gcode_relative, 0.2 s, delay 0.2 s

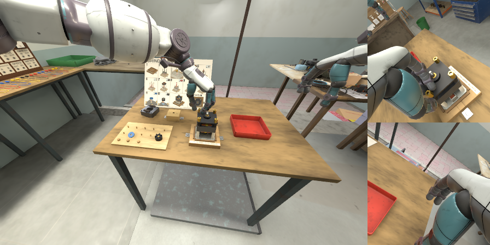R 727 -449 219, -1 0 -100, 100 -5 -1, 90, tips 22 3 153, 34 113 155, 9 113 154. L 731 -25 139, -1 2 -100, 28 96 2, 16, tips 22 -39 153, 33 -76 155, 9 -77 155. Base. Head 4 38. Camera 265 7 418, 79 6 -61, 7 -100 0

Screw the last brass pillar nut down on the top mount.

T1 G91 G1 X0.0 Y0.0 Z0.0 A0.0 B0.0 C0.0 S90.2
T2 G91 G1 X-0.5 Y-0.5 Z0.1 A-0.1 B0.1 C14.6 S16.4
